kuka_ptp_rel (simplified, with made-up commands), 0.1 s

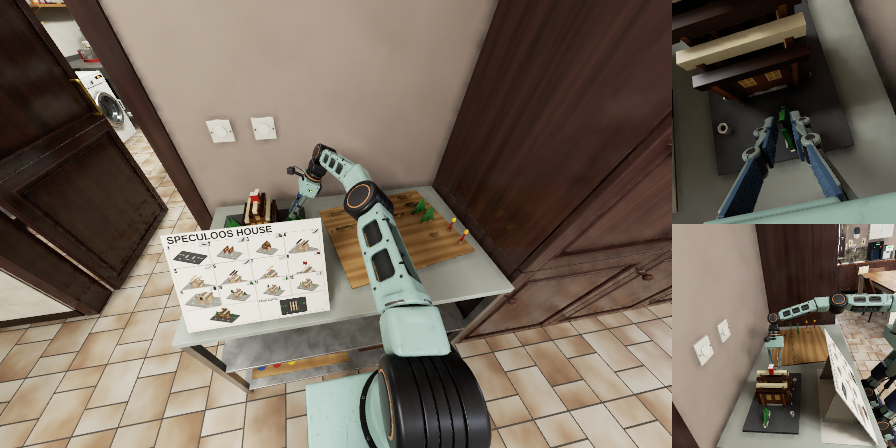R joints 7 82 51 29 -21 74 -83, 731 187 72, -1 50 -87, 100 2 0, 21. Torso joints 354. Base. Camera 1 122 694, 71 -11 -70, -16 -99 0

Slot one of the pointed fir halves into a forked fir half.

PTP_REL {A1 0.30, A2 -0.50, A3 0.03, A4 0.05, A5 0.12, A6 0.52, A7 -0.03}
